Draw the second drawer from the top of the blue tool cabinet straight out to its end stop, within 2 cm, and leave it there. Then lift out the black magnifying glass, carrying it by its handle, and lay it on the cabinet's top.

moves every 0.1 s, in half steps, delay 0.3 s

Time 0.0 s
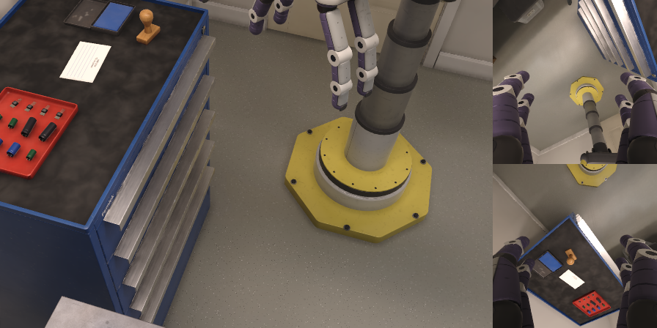C551 R476667529500600500560500420202t529383735i529616735m471616735r471384735e472574647 L538658446500600500440500580202t529617735i529383735m471383735r471617735e644592396

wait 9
L500502500t500499500i500501500m500501500r500499500
L494512500503498503500t500488500i500512500m500512500r500488500
L487526502506496508500
L480544506509494514500t500489500i500511500m500511500r500489500
L476554507510494518500t500494500i500511500m500511500r500489500
L472562509513494521500t500495500i500511500m500511500r500489500
L469564509514492522500t500495500i500511500m500511500r500489500
L468566510514492522500t500493500i500511500m500511500r500489500e534550474
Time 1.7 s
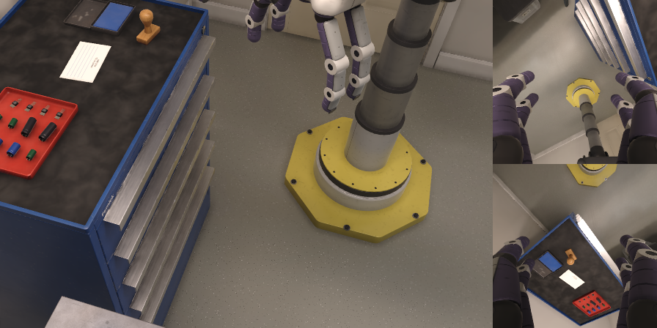C551 R476667529500600500560500420202t529383735i529616735m471616735r471384735e472574647 L536663446495600503438494579183t529605735i529396735m471396735r471605735e645596394

L468568510514492522500t500492500i500511500m500511500r500489500e535550476
L469566509514494522500t500492500i500511500m500511500r500489500e537552477
L472566509514494522500t500492500i500511500m500511500r500489500
L473564507514494522500t500492500i500511500m500511500r500489500
L473560507514494522500t500491500i500511500m500511500r500488500
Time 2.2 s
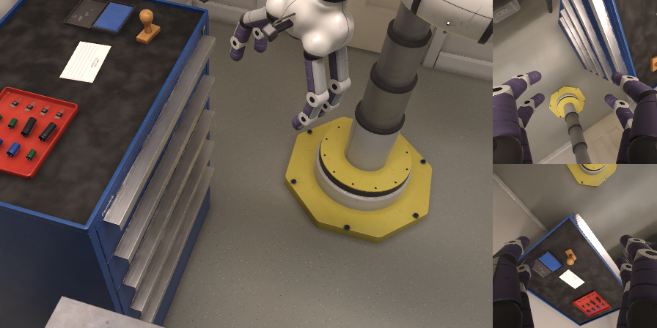C551 R476667529500600500560500420202t529383735i529616735m471616735r471384735e472574647 L527680449477597512436476573156t529594735i529412735m471412735r471588735e652608388

L476560505514494522500t500491500i500511500m500511500r500488500
L476560505516494521500t500490500i500512500m500512500r500488500
L477556503516494521500t500490500i500512500m500512500r500488500
L477556503514494520500t500490500i500512500m500512500r500488500e532552490
L480556503513496521500t500491500i500512500m500512500r500488500e534550491
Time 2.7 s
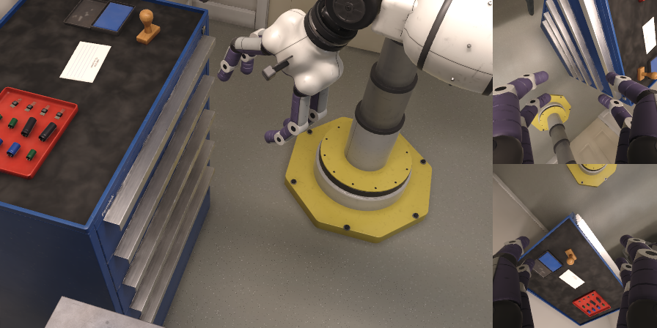C551 R476667529500600500560500420202t529383735i529616735m471616735r471384735e472574647 L519696452460589521438457565127t529581735i529429735m471429735r471571735e659623383

L482554502513496521500t500489500i500512499m500512499r500488499e537552491
L483550500514494520500t500489500i500512492m500512492r500488491e535548493
L483550500514494520500t500488500i500512485m500512485r500488485
L482550502514494520500t500488500i500513478m500513478r500487478
L483546500514494520500t500488494i500504490m500504490r500496490
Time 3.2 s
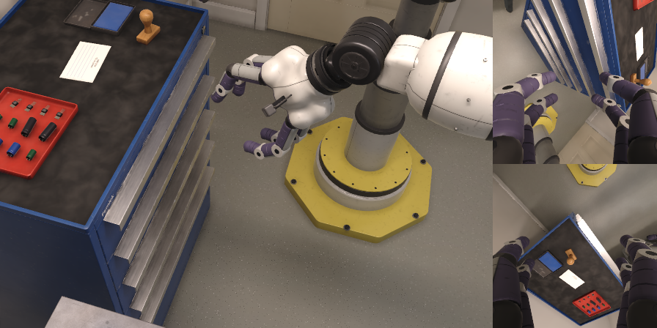C551 R476667529500600500560500420202t529383735i529616735m471616735r471384735e472574647 L513709453447580528443441558097t529567735i529445735m471445735r471555735e666636381

L486546500514494520500t500487486i500503491m500503491r500497491
L486546500514494520500t500489481i500502496m500502496r500499496
L486546500513494518500t500490485i500501499m500501499r500500499
L487544499513494518500t500492499i500507496m500507496r500493496
L487544499513494518500t500503506i500500499m500500499r500499499
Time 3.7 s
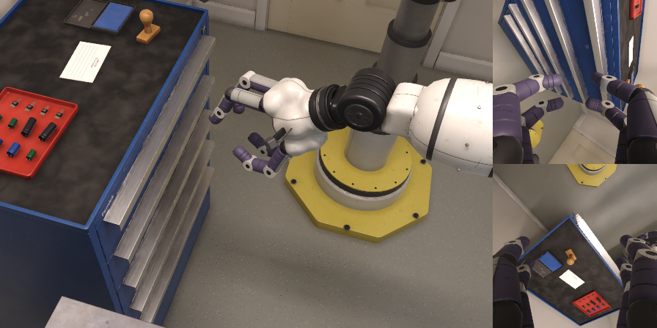C551 R476667529500600500560500420202t529383735i529616735m471616735r471384735e472574647 L507722453433565535452425546058t529546729i529462715m471462715r471538715e672649381

L487544499513494518500t500501499i500500498m500500498e511544506
L486542500513494518500t500498492i500501499m500501499r500499499
L486540500513492518500t500497490i500499500m500499500r500502501
L486546500514492520500
L486548500514492520500r500502501
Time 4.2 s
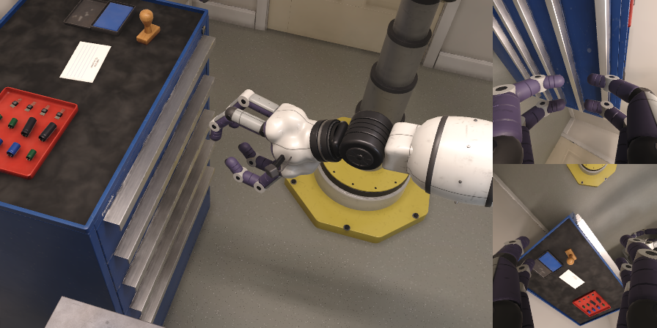C551 R476667529500600500560500420202t529383735i529616735m471616735r471384735e472574647 L503733454422550539462414535048t529539721i529465710m471465710r471534710e675661382

L486546500514492520500
L484546502514490520500
L483546500514490520500
L483548500514488520500
L482542502514488520500
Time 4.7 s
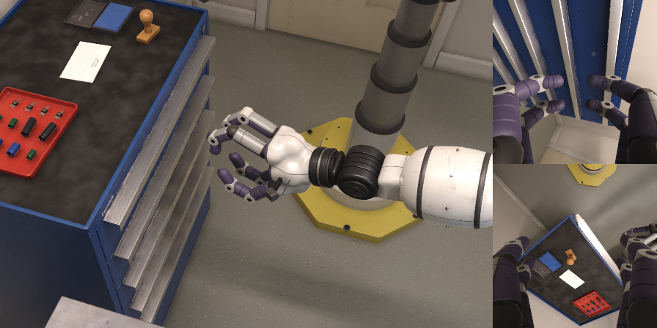C551 R476667529500600500560500420202t529383735i529616735m471616735r471384735e472574647 L499742454414534539474406523045t529536711i529465710m471465710r471535711e676675385

L483544506514486520500
L479538507513486518500
L476536510513488515500
L472524509510490513500
L472518509507490510500
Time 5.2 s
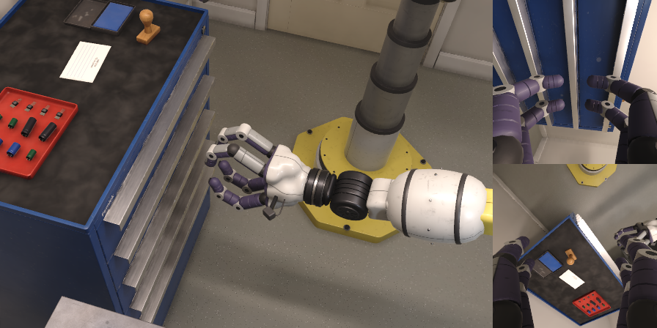C551 R476667529500600500560500420202t529383735i529616735m471616735r471384735e472574647 L494752455407512534490401508046t529536711i529465710m471465710r471536711e674694392

L480508506
hold
hold
hold
L477500509
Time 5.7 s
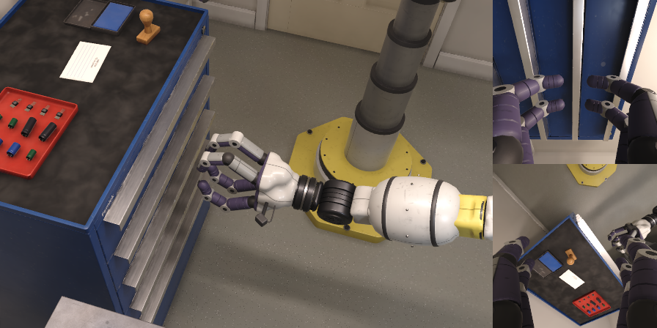C551 R476667529500600500560500420202t529383735i529616735m471616735r471384735e472574647 L488758457404500528500400500046t529536711i529465710m471465710r471536711e669707399

L455498515
L435496521
L434498519
L439496519
L449496515
